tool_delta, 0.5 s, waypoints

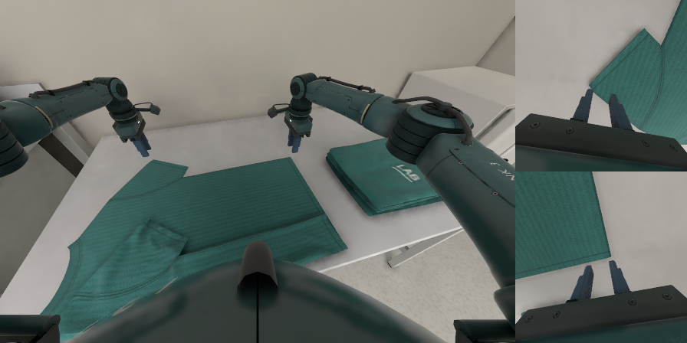R 129 388 508, 0 100 0, -25 0 97, 30. L -402 392 490, 1 100 -1, 26 -2 -97, 30. Base. Head 0 46. Camera 463, 0 72 70, 100 0 0

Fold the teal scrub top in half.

R500500507500500500502 L499499507500500500503 B499500500
